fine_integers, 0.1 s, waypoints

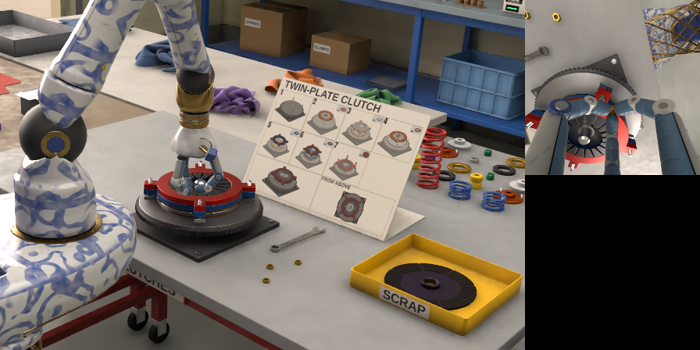R 397 0 130, -1 -1 -100, -62 79 0, 8, tips 0 -12 131, 11 6 131, -11 6 131. Base. Camera -734 -1134 822, 71 60 -37, 66 -75 6
39725,15,12969,10217,-29625,85,797,0,-1193,13142,1064,574,13147,-1057,555,13135,0,0,0

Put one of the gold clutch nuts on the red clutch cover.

40656,8314,13209,21561,-22718,-80,0,0,-757,12902,398,205,12716,-393,198,12703,-26,24,-1
